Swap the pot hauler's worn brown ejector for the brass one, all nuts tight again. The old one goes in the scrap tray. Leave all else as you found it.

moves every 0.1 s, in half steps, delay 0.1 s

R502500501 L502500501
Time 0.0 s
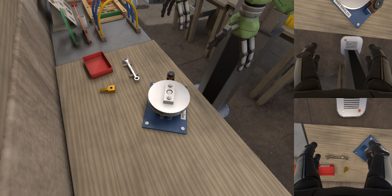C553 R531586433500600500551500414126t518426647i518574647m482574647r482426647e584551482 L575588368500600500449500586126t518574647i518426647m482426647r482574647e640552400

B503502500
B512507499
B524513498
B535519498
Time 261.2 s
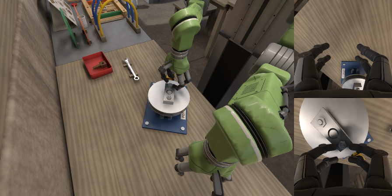C553 R526620361500600500413500550018t518483631i518517631m482517630r482483631e555565432 L534610273500600500401500515069t518542646i518457647m482457646r482543646e585566328

R496504504500454500500t501500500i500494499m500495500r500505500
Rt500498500i500494500m500495501r500505500
R501500503i500499500r500505500
Ri500500499m500495500r500505500
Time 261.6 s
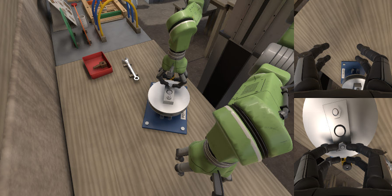C553 R525621362500600500405500531015t519483631i518514632m482513631r482488631e555564432 L534610273500600500401500515069t518542646i518457647m482457646r482543646e585566328

Rm500494500r500505500
Rm500494500r500505500
Rt500502499m500497499r500502499
Rt500505498i500495498m500498497r500503498
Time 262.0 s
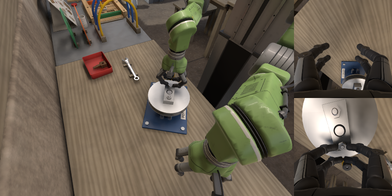C553 R525621362500600500405500531015t518484630i518514631m482507631r482493630e555564432 L534610273500600500401500515069t518542646i518457647m482457646r482543646e585566328

Rt500506497i500492496m500495495r500506495
Rt500506497i500490495m500493495r500508495
R504498500500526500500r500507496
R511498496500572500500t500507497i500490495m500492496r500507496
R515498492500604500500
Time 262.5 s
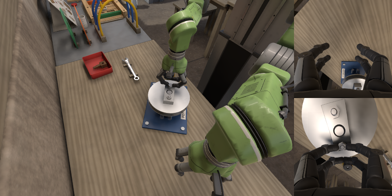C553 R526621361501600500415500553012t518485630i518513630m482506629r482495629e555565432 L534610273500600500401500515069t518542646i518457647m482457646r482543646e585566328

R513498488500616500500
R509500487500618500500t500506497
R505500485500618500500
R502498483500618500500
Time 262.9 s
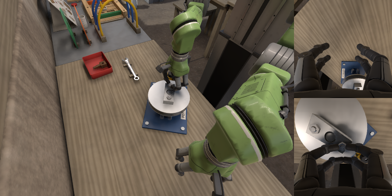C553 R528621359501600500474500596012t518485630i518513630m482506629r482494629e554569430 L534610273500600500401500515069t518542646i518457647m482457646r482543646e585566328

R497498483500618500500
R494498486500616500500
R488500487500616500500
R487500491500618500500
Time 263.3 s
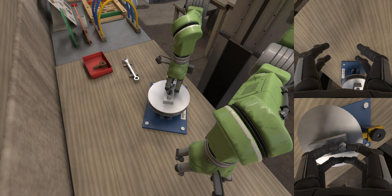C553 R528621355500600500556500583012t518485630i518513631m482506629r482494629e553572426 L534610273500600500401500515069t518542646i518457647m482457646r482543646e585566328

R483498494500618500500
R481500497500618500500
R481500502500618500500
R482498504501616498500
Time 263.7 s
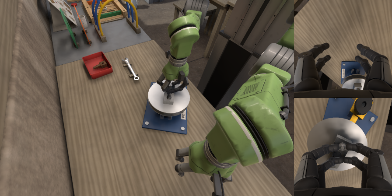C553 R524621353500600499600500500012t518485630i518513631m482506629r482494629e551574424 L534610273500600500401500515069t518542646i518457647m482457646r482543646e585566328

R482500509501616498500
R484500514500616500500
R485498517502618501500
R488500519500618500500
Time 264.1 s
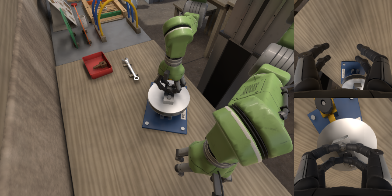C553 R521621354500600500573499431012t518486630i518514631m482506629r482494629e551576423 L534610273500600500401500515069t518542646i518457647m482457646r482543646e585566328

R492500521500618500500
R497500523500616500500
R500500522501616498500
R504500522501618498500
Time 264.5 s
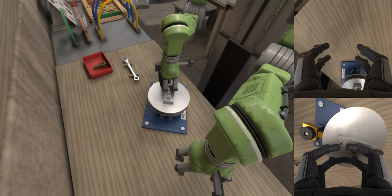C553 R519621358500600500484500401012t518486630i518514631m482506629r482494629e551579425 L534610273500600500401500515069t518542646i518457647m482457646r482543646e585566328

R508500520500616500500
R513500518500616500500
R514500516500616500500
R513500511501592498500t500503499i500494498m500496498r500504498
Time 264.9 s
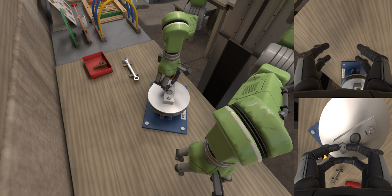C553 R521621361500600499415500448012t518486630i518514631m482506629r482494629e553581428 L534610273500600500401500515069t518542646i518457647m482457646r482543646e585566328

R508498506501546498500t500499500i500499500m500499500r500501500
Ri500501500m500501500r500499500
R501500503t500499500i500501500m500502500r500498500
Rt500498499i500502499m500502499r500498499
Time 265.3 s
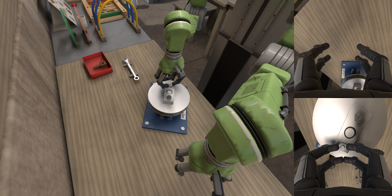C553 R522621362501600500406501467015t518484631i518515631m482508630r482493630e553581428 L534610273500600500401500515069t518542646i518457647m482457646r482543646e585566328

Rt500497500i500503500m500503500r500497500
Rt500493500i500508500m500511501r500488501
Rt500496500i500509500m500511501
Rt500499500i500508500r500491501
